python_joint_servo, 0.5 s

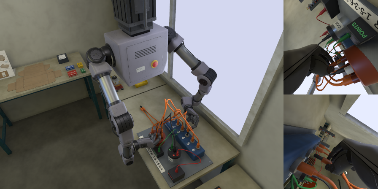R joints -55 22 78 -131 109 -76, -254 -206 973, -43 89 -13, -90 -42 5, 9, tips 15 32 124, 21 58 126, 5 55 125, -12 43 55, -28 40 51. L joints -56 2 61 -98 96 -80, -176 11 974, 45 -89 -1, 89 45 -11, 8, tips 15 -45 123, 22 -68 125, 5 -67 125, -12 -43 56, -28 -40 50. Torso joints 759. Base. Camera -843 453 1983, 68 -37 -64, -52 -85 -6
right.servo_j([-0.961, 0.390, 1.365, -2.281, 1.898, -1.328])
right.gripper.move(0.009)
right.move_thumb(0.015, 0.032, 0.124)
right.move_index(0.021, 0.058, 0.126)
right.move_middle(0.005, 0.055, 0.125)
right.move_ring(-0.012, 0.043, 0.055)
right.move_little(-0.028, 0.040, 0.051)
left.servo_j([-0.978, 0.039, 1.067, -1.708, 1.668, -1.391])
left.gripper.move(0.008)
left.move_thumb(0.015, -0.045, 0.123)
left.move_index(0.022, -0.068, 0.125)
left.move_middle(0.005, -0.067, 0.125)
left.move_ring(-0.012, -0.043, 0.056)
left.move_little(-0.028, -0.040, 0.050)
torso.move(0.759)
base.move(0.000, 0.000, 0.000)

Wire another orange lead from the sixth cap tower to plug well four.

right.servo_j([-0.961, 0.390, 1.366, -2.281, 1.898, -1.329])
right.gripper.move(0.000)
right.move_thumb(0.018, 0.057, 0.115)
right.move_index(0.020, 0.044, 0.121)
right.move_middle(0.005, 0.042, 0.119)
right.move_ring(-0.012, 0.042, 0.056)
right.move_little(-0.027, 0.040, 0.051)
left.servo_j([-0.942, 0.040, 1.005, -1.711, 1.666, -1.416])
left.gripper.move(0.000)
left.move_thumb(0.018, -0.063, 0.115)
left.move_index(0.021, -0.057, 0.122)
left.move_middle(0.005, -0.058, 0.122)
left.move_ring(-0.012, -0.042, 0.056)
left.move_little(-0.027, -0.040, 0.051)
